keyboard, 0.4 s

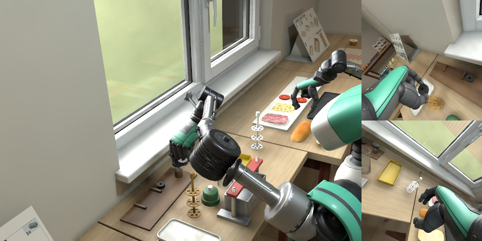R 423 663 1344, 1 100 -2, -69 2 72, 44, tips 15 18 124, 23 76 125, 6 77 125, -10 40 66, -22 39 60. L -36 697 1079, -1 100 0, 84 1 54, 13, tips 15 -27 124, 15 -66 125, 6 -44 64, -10 -41 57, -21 -41 52. Base. Camera 897, -3 46 89, 100 6 0

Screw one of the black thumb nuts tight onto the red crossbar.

R> x1 L> d87 r21 s35 e6 x13 middle 0 -1 -1 ring -1 -1 -1
